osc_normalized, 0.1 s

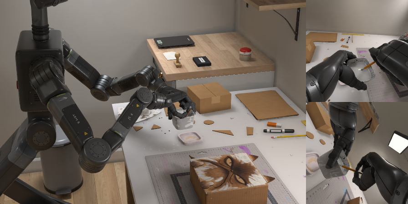R 554 -191 173, 65 -16 -74, 69 54 49, 0, tips 18 36 106, 19 52 108, 7 43 67, -10 42 60, -22 40 55. L 540 -126 140, 9 -69 -72, -99 -12 0, 83, tips 15 6 124, 21 -92 125, 3 -91 125, -13 -88 122, -27 -88 109. Camera 135 -1886 1031, 15 90 -42, 98 -18 -3

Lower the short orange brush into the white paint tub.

[0.000, 0.000, 0.000, 0.000, 0.000, 0.000, 0.99, 0.001, -0.007, 0.000, 0.000, 0.006, 0.001, 0.000, 0.000, 0.000, 0.000, 0.000, 0.000, 0.000, 0.000, 0.000, 0.000, 0.000, 0.000, 0.000, 0.000, 0.000, -0.42, 0.004, -0.006, 0.001, 0.002, 0.008, -0.003, 0.000, 0.000, 0.000, 0.000, 0.000, 0.000, 0.000, 0.007, 0.000]
